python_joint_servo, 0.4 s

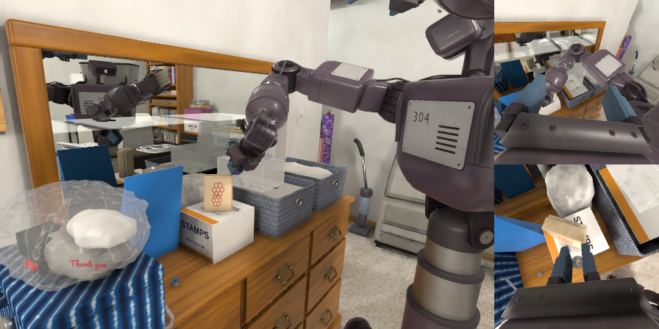R joints 95 55 -104 113 -118 97 138, 570 -254 298, 36 -63 -69, -86 -51 3, 19. L joints 85 56 -22 140 82 -48 -138, 307 0 710, 21 -97 -11, -97 -20 -11, 94. Torso joints 315. Camera 610 611 518, -8 -97 -24, -100 8 2
right.servo_j([1.664, 0.963, -1.817, 1.975, -2.059, 1.688, 2.416])
right.gripper.move(0.019)
left.servo_j([1.488, 0.979, -0.385, 2.439, 1.433, -0.835, -2.416])
left.gripper.move(0.094)
torso.move(0.315)

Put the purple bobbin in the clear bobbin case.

right.servo_j([1.696, 1.218, -1.852, 2.038, -2.025, 1.645, 2.313])
right.gripper.move(0.001)
